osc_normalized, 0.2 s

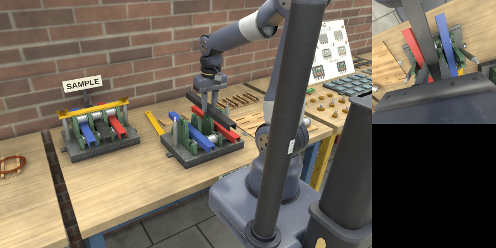R 368 32 186, 0 0 -100, 4 100 0, 28. Base. Camera -374 558 633, 75 -44 -50, -50 -86 0

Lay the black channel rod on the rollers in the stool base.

[0.001, -0.008, -0.086, -0.001, 0.001, 0.048, 1.00, 0.000, 0.000, 0.000]
